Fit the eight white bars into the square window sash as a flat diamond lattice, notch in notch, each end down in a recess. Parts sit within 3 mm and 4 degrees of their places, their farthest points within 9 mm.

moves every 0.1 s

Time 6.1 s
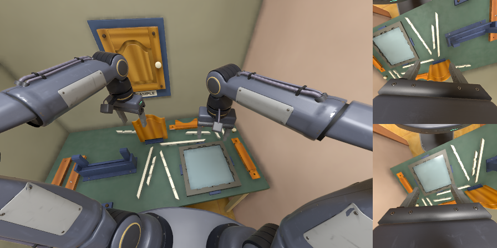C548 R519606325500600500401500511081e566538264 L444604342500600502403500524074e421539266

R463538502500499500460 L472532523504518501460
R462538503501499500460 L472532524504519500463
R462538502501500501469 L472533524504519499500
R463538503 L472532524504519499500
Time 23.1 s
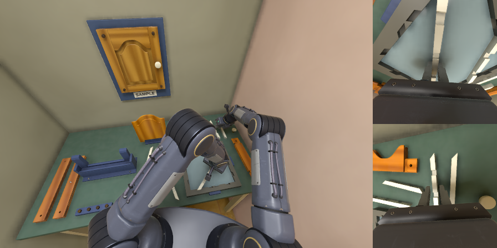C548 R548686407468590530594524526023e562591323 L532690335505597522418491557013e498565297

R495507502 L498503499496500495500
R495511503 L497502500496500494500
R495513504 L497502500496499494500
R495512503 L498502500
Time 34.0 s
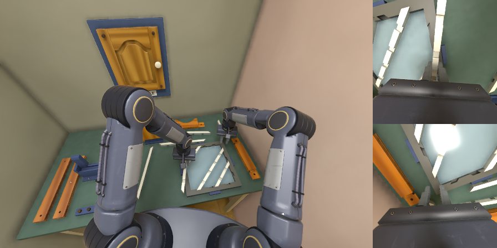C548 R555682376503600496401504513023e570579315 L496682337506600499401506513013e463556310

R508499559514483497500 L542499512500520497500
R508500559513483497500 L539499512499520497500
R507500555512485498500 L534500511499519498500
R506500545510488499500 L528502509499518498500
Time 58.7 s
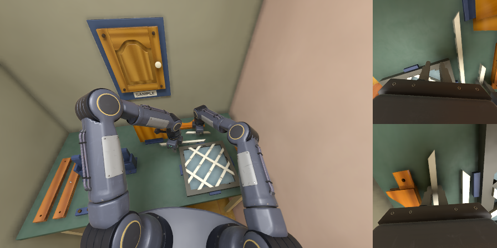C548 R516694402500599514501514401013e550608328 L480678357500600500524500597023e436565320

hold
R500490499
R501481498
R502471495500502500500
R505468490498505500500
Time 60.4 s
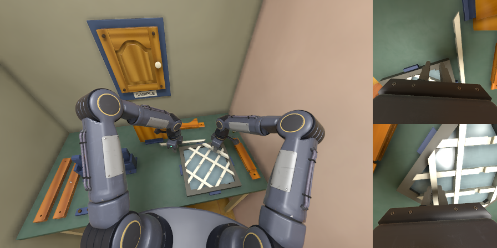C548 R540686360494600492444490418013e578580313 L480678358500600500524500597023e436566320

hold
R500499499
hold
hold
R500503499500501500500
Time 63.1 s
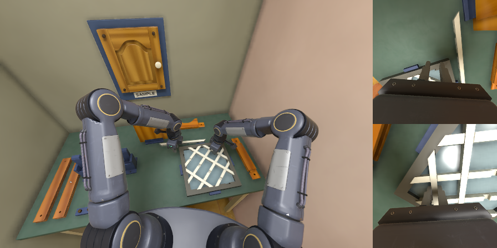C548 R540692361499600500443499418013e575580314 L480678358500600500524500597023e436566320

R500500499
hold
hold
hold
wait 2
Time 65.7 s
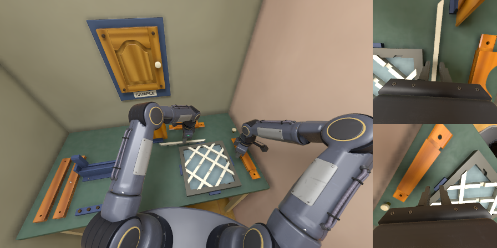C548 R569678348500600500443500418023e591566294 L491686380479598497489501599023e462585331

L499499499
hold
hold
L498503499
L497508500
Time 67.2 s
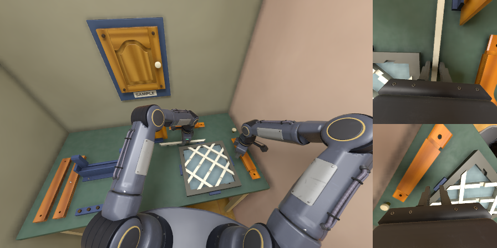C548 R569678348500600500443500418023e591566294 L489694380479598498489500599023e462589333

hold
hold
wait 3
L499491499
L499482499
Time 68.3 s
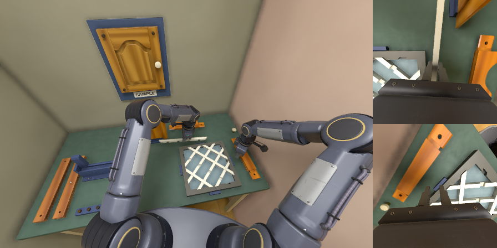C548 R569678348500600500443500418023e591566294 L491682377479598500494499600013e461579329

L526496460502518500500
L530498456502519500500
L530499454503519500500e514485487
L530499454503519499500e515486486
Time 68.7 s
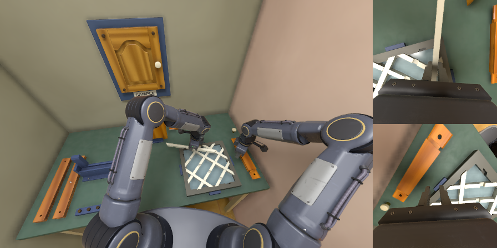C548 R569678348500600500443500418023e591566294 L502681362480598507517496598013e466571323

L530499454502519499500e517487485
L530500454502520499500
L528502457502519499500
L525504462502517499500
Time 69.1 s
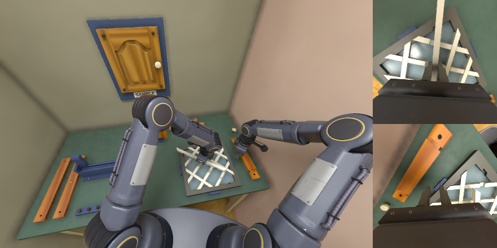C548 R569678348500600500443500418023e591566294 L514681343484597516544492590013e474566316

L517509473501511499500
R499499500 L509512485500507499500
L503509494
hold
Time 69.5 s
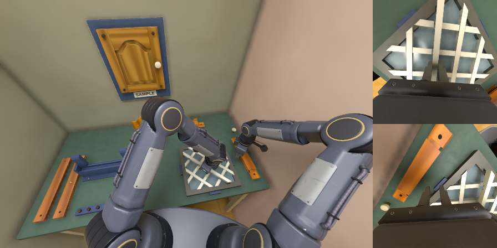C548 R569678348500600500443500418023e591566294 L521686334488597519557491582013e479567314

hold
hold
hold
L498502499501500500500
L498506499
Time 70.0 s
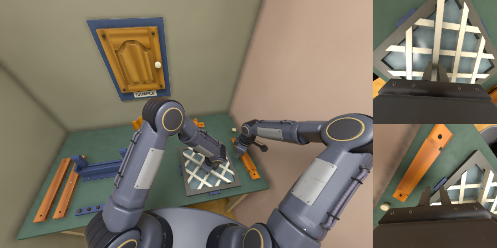C548 R569678348500600500443500418023e591566294 L521686334488597520557490582013e480567314

L499509499
R499499499 L499510499
L498506498
L497503497
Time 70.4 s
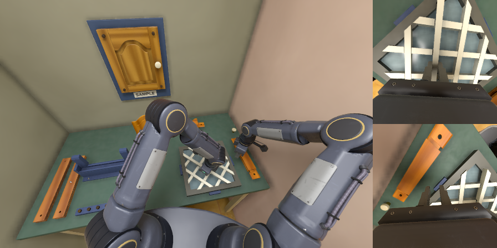C548 R569678348500600500443500418023e591566295 L521689334488597521557489582013e482569314

L497503496498500501500
L496503495496500503500
L497503495494500504500
L498503497493500505500
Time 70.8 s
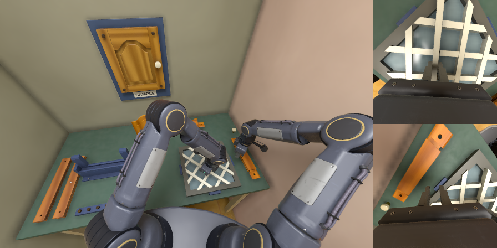C548 R569678348500600500443500418023e591566294 L520689333484597516557496582013e481570315

L499504499494500503500
L500505500
L500506501
L500505501
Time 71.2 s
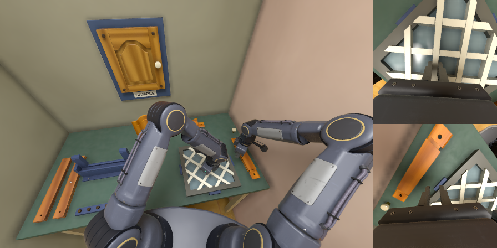C548 R569678348500600500443500418023e591566294 L520691333482598512557500582013e481573318

L500505501
L500505500
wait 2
L499502500
L499501499500500500510
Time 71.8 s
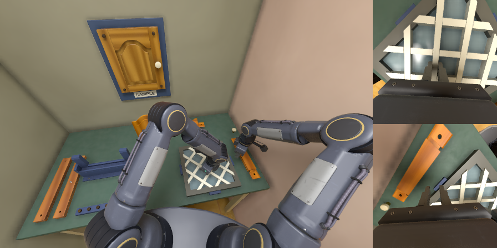C548 R569678349500600500443500418023e591567295 L521691334482598512557500582013e482574318

hold
L500500499
hold
L499498499
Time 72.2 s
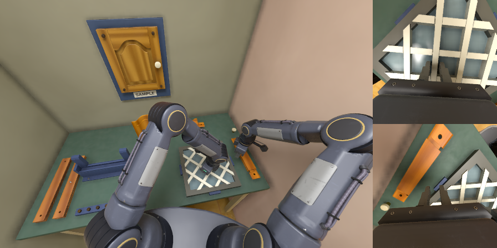C548 R569678348500600500443500418023e591566294 L521692333482598512557501582023e482574318

L499494500
L498488500501500499537
L493479499
L486474497500500499500
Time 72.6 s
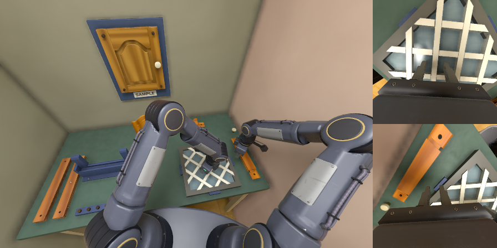C548 R569678348500600500443500418023e591566294 L520687333483598513557500582052e479570317

L473478494498500498500
L461487491497500497500
L452493489497500496500
L450495489497499496500
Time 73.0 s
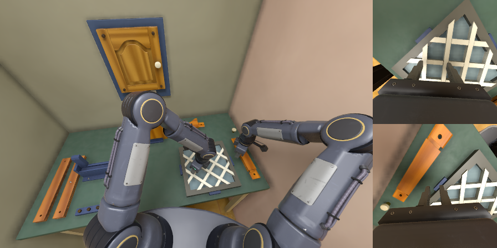C548 R569678348500600500443500418023e591566294 L506681330487599510557500582060e465562315

L450496488497499495500
L451497488496500495500
L449496488496500495500
L450496489496500495500
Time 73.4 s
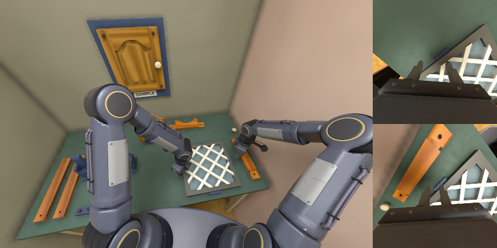C548 R569678348500600500443500418023e591566294 L486679326494600504557500582060e447556312

L451496489497500496500
L455497489497500497500
L465497491498500498500
L478498495499500498500
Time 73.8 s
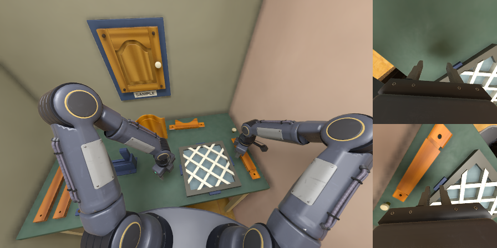C548 R569678348500600500443500418023e592566294 L468678322499600501557500582060e431552305

L489499497
hold
hold
hold
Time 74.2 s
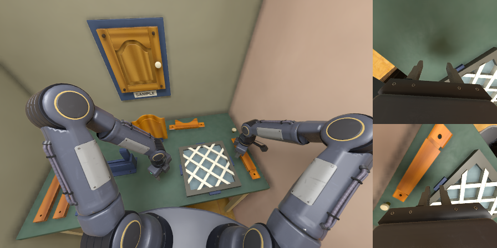C548 R569678348500600500443500418023e592566294 L465678321500600500557500582060e429552304

hold
hold
hold
hold
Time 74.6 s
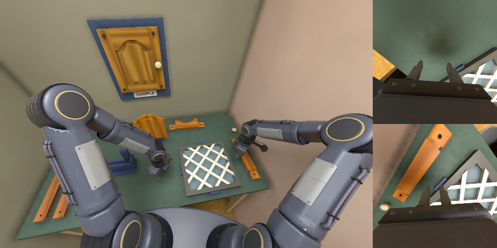C548 R569678348500600500443500418023e592566294 L465678321500600500557500582060e429552304

hold
hold
hold
hold
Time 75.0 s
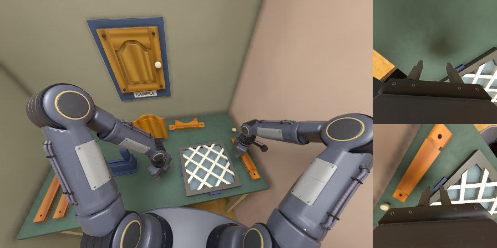C548 R569678348500600500443500418023e592566294 L465678321500600500557500582060e429552304

done
